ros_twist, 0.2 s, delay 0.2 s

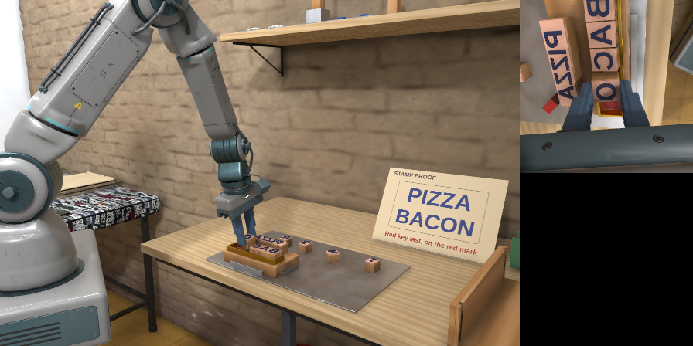R 501 118 76, 18 8 -98, -88 -44 -20, 27. Base. Camera 143 -803 433, 39 90 -20, 92 -40 -2

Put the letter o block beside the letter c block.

twist: {linear: {x: 0.016, y: -0.002, z: -0.026}, angular: {x: -0.21, y: 0.37, z: 0.01}}
gripper: {position: 0.000}
cmd_vel: {linear: {x: 0.000, y: 0.000}, angular: {z: 0.00}}
